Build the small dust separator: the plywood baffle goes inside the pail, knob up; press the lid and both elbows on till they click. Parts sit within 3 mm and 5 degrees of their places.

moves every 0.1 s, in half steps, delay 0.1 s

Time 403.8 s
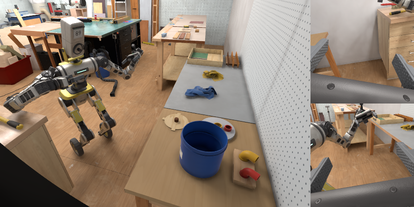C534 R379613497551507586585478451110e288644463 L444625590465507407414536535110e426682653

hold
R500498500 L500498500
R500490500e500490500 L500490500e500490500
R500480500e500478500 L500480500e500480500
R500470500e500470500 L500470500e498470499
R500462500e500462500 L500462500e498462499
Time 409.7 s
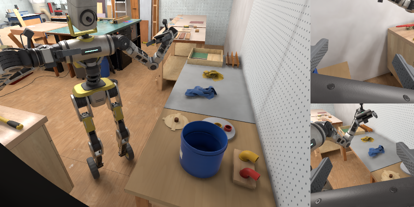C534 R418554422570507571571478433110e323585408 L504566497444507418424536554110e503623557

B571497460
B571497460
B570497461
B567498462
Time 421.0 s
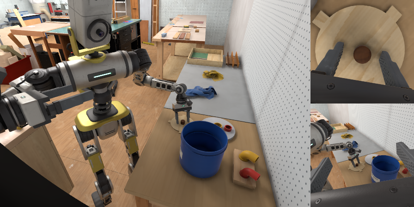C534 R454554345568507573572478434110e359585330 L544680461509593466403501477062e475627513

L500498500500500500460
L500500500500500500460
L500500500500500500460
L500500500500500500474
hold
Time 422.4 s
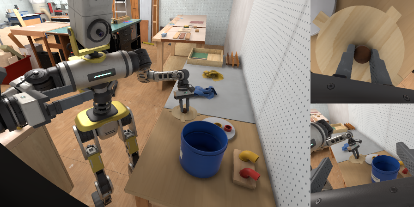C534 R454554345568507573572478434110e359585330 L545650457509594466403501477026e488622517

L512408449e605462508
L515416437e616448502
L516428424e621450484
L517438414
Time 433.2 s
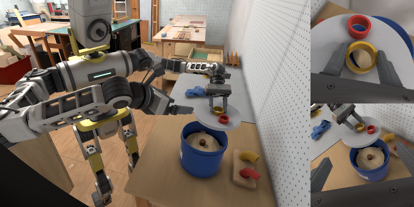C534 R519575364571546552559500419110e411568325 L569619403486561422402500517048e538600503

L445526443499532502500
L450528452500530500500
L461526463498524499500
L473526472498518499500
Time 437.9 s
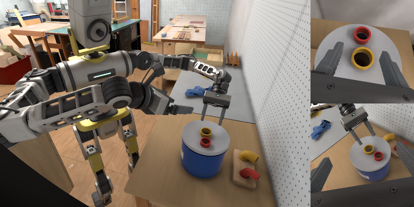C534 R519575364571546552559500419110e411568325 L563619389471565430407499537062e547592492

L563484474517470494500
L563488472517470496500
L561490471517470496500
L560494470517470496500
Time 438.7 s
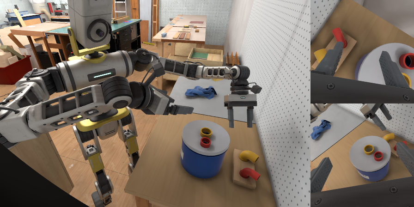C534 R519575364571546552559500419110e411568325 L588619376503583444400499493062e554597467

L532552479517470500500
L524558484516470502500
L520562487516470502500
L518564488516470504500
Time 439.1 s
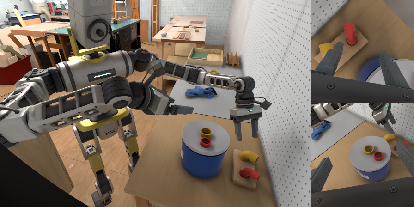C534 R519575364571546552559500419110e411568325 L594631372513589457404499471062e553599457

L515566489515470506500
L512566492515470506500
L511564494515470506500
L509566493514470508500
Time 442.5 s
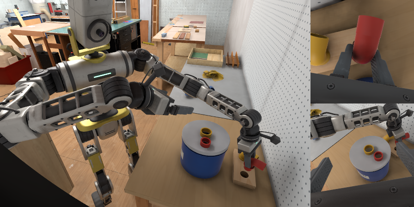C534 R519575364571546552559500419110e411568325 L601651365520596480429500430031e549600435

L477398497500474500500
L470402501502476501500
L464404505502476501500
L454408507500474500500
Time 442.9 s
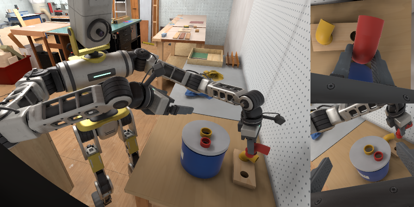C534 R519575364571546552559500419110e411568325 L594629365523596484443500418031e551595436

L447412509500474500500
L437420511499474502500
L429428515501474503500e510466508
L419440519501476503500e515454517
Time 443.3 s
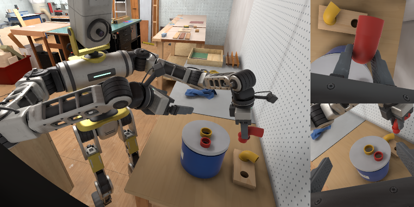C534 R519575364571546552559500419110e411568325 L581611368526596489461500408031e552590438

L411456522501478503500e513462522
L406486524499484502500e511472526
L406514524e511476532
L422548522e509486536
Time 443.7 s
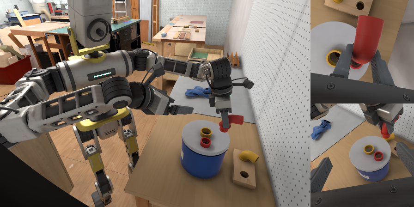C534 R519575364571546552559500419110e411568325 L561607373528596491472499404031e555583444

L444574516501500503500e505500526
L468574509e501512518
L486556503
L496530500
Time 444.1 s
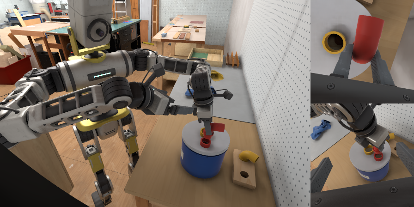C534 R519575364571546552559500419110e411568325 L554621375527596492472500404031e556584448

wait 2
L500500500
L500502500
L501510498504500502500
L501520498
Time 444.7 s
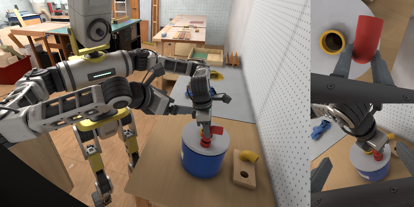C534 R519575364571546552559500419110e411568325 L553623375526596492472500404031e556585448

L501526498503500499500
L500528500
L500524500
L500520500
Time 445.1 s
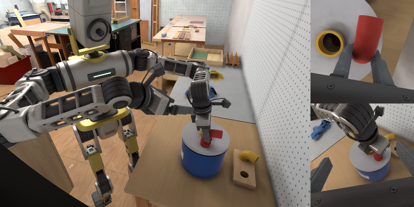C534 R519575364571546552559500419110e411568325 L553628375526596494472502404031e555587448

hold
hold
hold
L499518502505500504500
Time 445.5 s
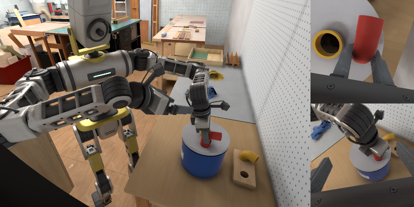C534 R519575364571546552559500419110e411568325 L553629375527596493472501404031e555588448

L499532502507500505500
L499542502509500506500
L500552504509502506500
L500554504510502506500
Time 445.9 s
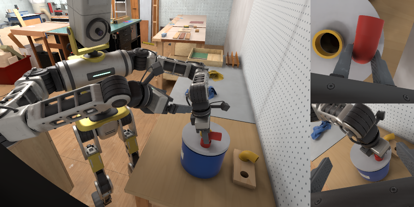C534 R518575364572546552559499419110e411568325 L553630375527596494472501404031e555588448

L500552504
L501538503509502506500
L506506496500500500500
R506502496
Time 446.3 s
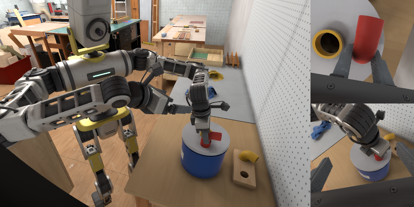C534 R519576364572546552559500419110e411568325 L553630375527596494473501404031e555588448

hold
hold
hold
L500500500
L500496500
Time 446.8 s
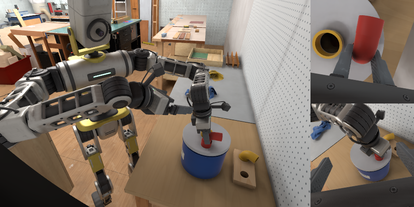C534 R519575364571546552559500419110e411568325 L554630374527596494473501404031e555588447

L500494500
hold
hold
L500500500
L500506500502500501513
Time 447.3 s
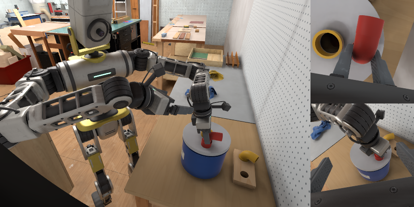C534 R519575364571546552559500419110e411568325 L554630374527596494473501404031e555588448

hold
L500506500
hold
hold
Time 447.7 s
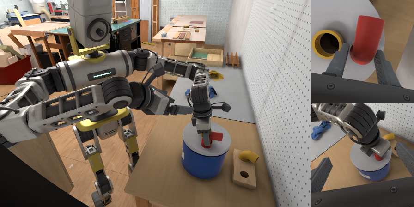C534 R519576364571546552559500419110e411568325 L554630374526596494473502404044e555588447

hold
L497476501
L495448502
L495426502498502499500e505460498
L501420509499506497505e508442507
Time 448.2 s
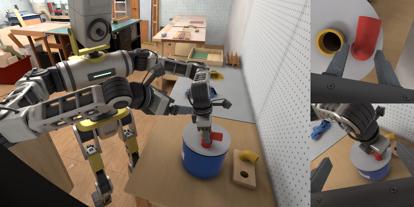C534 R519576364571546552559500419110e411568325 L553623375526596494473502404044e556584447

L530436534497514490500e510454545
L560464561495522485504e509474585
L576490574493526484500
L580506574492528484505
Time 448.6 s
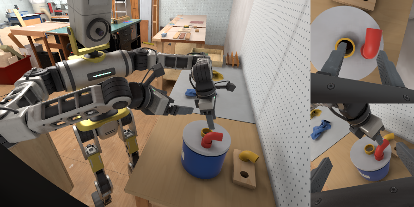C534 R519576364571546552559500419110e411568325 L562612383533594487461501408053e557577463

L580518569492528484500
L581528567490528483504
L580536563489528485500
L581542556489528485504
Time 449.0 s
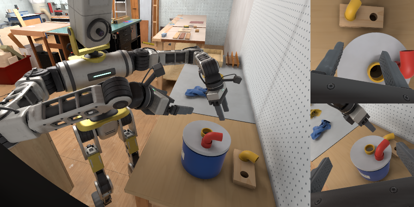C534 R519576364571546552559500419110e411568325 L579616398540588473443501418062e552577487

L578552547488528487500
L575562539486526486504
L571570527484526487500
L564580513484528487500
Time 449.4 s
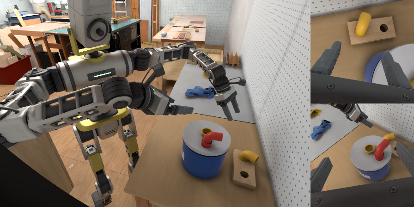C534 R519576364571546552559500419110e411568325 L596628408541580457427500431070e546575498

L552588493484528487500
L537592472485528490500
L523588453487524490500
L510582444486520492500
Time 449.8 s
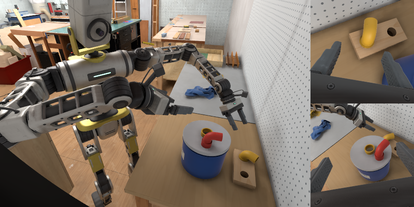C534 R519576364571546552559500419110e411568325 L607647406537571440415500448070e550580492

L500568446491512496500
L498550456
L498526473
L497510490
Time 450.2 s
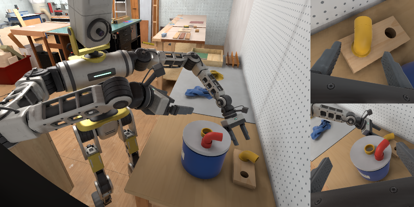C534 R519576364571546552559500419110e411568325 L607660396534567434411500454070e552588483

hold
hold
L506518490500502500500
L511536479
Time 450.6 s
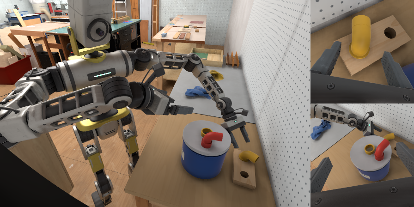C534 R519576364571546552559500419110e411568325 L607661395534567434411500454070e552589482

L513546473
L516542472
L514536476
L512528481
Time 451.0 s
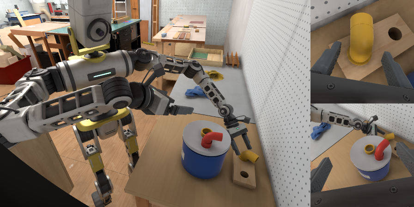C534 R519576364571546552559500419110e411568325 L610670389533567434411500455070e552598473

L506514490
hold
hold
L500500500500500500460
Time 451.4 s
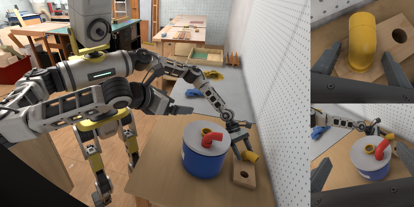C534 R519576364571546552559500419110e411568325 L611673387533567434411500455070e552600471

L500500500500500500460
L500500500500500500460
L500502500500500500490
L500502500500500500490
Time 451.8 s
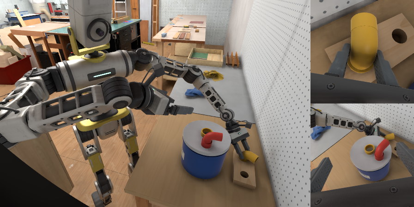C534 R519576364571546552559500419110e411568325 L611673387534567434411500455039e552600471

L500502500500500500490
hold
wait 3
L500480500
L502456501
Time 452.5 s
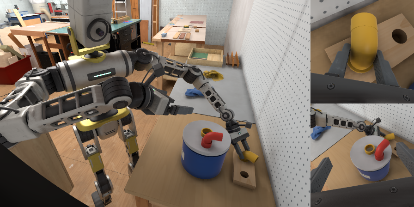C534 R519576364571546552559500419110e411568325 L611673387533567434411500455039e552599472

L510436506
L516426513
L520412519500498500500
L517404522500492500500
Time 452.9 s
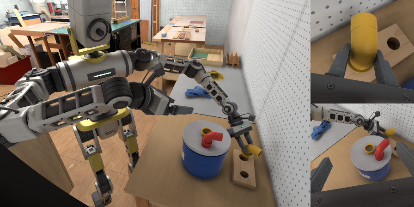C534 R519576364571546552559500419110e411568325 L614658389534567434411500455039e553590477

L501404520500486500500
L481410514500480500500
L461416510499476502500
L444420505499474502500
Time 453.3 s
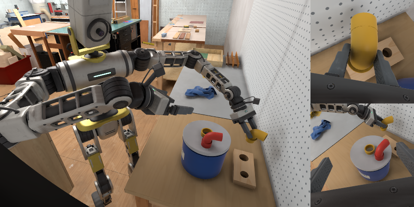C534 R519576364571546552559500419110e411568325 L612638393541567439417500444039e552580487

L428428501498472499500
L420438496498472499500
L412448493499472502500
L408458488499474502500
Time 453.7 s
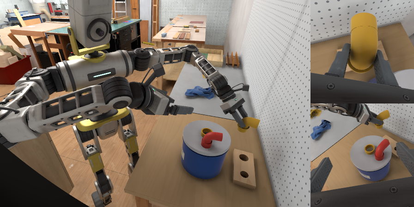C534 R519576364571546552559500419110e411568325 L596623393553567448430500429039e550577492

L402468486500474500500
L398476485500472500500
L399488483499472502500
L399502483499474502500e525516417
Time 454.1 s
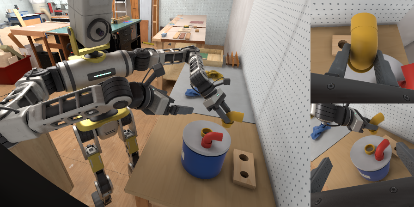C534 R519576364571546552559500419110e411568325 L575616391563566459446500416039e553580483

L419516487502480501500e519518421
L446526489502490501500
L473526493
L490512498
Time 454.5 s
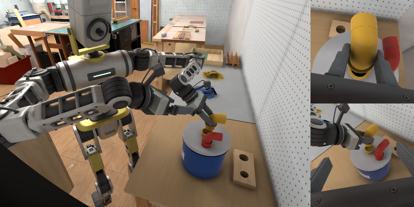C534 R519576364571546552559500419110e411568325 L560619389567566467456499410039e556583471

hold
hold
L499512497
L499524497501500503500
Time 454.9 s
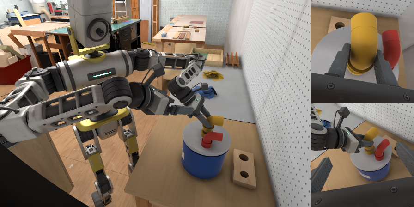C534 R519576364571546552559500419110e411568325 L560620389567567467456499410039e556584471

L500530500
L500528500
L500524500
L500520500
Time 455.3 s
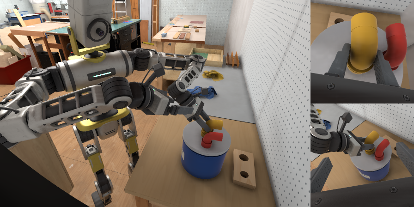C534 R519576364571546552559500419110e411568325 L560626388566568467456499410039e556586471

L500512500
hold
hold
L497518501505500504500
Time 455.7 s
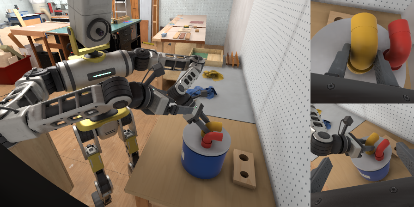C534 R519576364571546552559500419110e411568325 L560628388567567467456499410039e555586471

L497532501506500507500
L497544501510500508500
L497554503513500512500
L497554503
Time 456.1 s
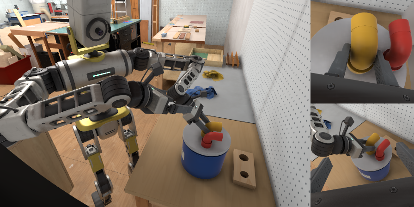C534 R518575364572546552559499419110e411568325 L560628388567567468457499410039e555587470

L497552503
L497538501511502509500
L497520501509502506500
L500506500505502504500
